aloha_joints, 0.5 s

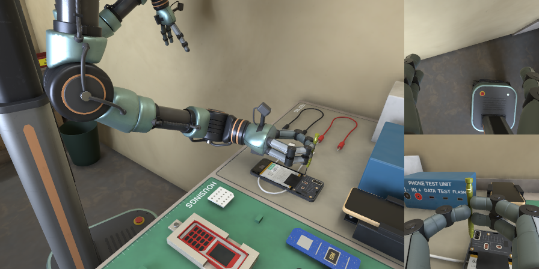R joints -21 4 88 82 62 25, 382 -466 80, 51 -86 -1, -86 -51 2, 0, tips 0 -10 130, 12 6 131, -12 6 131. L joints -4 2 129 1 -103 91, 439 243 161, 37 0 -93, 0 -100 0, 126, tips 0 75 145, 12 -74 147, -12 -74 147. Torso joints 794. Base. Camera -73 -733 398, 47 72 -51, 84 -54 0
[-0.074, 0.028, 2.258, 0.023, -1.802, 1.588, 1.00, 0.000, 0.075, 0.145, 0.012, -0.074, 0.147, -0.012, -0.074, 0.147, -0.364, 0.073, 1.531, 1.424, 1.077, 0.438, 0.00, 0.000, -0.010, 0.130, 0.012, 0.006, 0.131, -0.012, 0.006, 0.131, 0.794, 0.000, 0.000, 0.000]

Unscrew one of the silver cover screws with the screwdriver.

[-0.071, 0.025, 2.256, 0.020, -1.803, 1.586, 1.00, 0.000, 0.075, 0.145, 0.012, -0.074, 0.147, -0.012, -0.074, 0.147, -0.560, 0.287, 1.597, 1.225, 0.770, 0.781, 0.00, 0.000, 0.006, 0.121, 0.012, -0.012, 0.116, -0.012, -0.013, 0.113, 0.794, 0.000, 0.000, 0.000]
